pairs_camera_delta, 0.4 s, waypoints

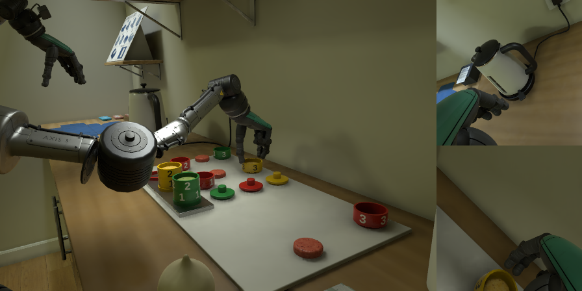R 94 28 917, 4 97 23, 78 -17 61, 59, tips 13 7 124, 21 82 126, 5 80 126, -10 42 59, -22 41 54. L -443 -185 949, 4 97 24, -51 22 -83, 96, tips 15 12 123, 21 -106 124, 4 -106 125, -13 -107 122, -28 -104 102. Base. Camera 305, -4 -97 -24

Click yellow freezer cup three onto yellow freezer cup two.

R: position x=+0 y=+4 z=+0 grip=+3 thumb thumb_x=+2 thumb_y=+1 thumb_z=+0 index index_x=+3 index_y=+4 index_z=-1 middle middle_x=+2 middle_y=+6 middle_z=-1 ring ring_x=+0 ring_y=-2 ring_z=+7 little little_x=+1 little_y=-2 little_z=+6 | L: position x=+0 y=+0 z=+0 | base forward=+0 left=+0 turn_left=+0.0
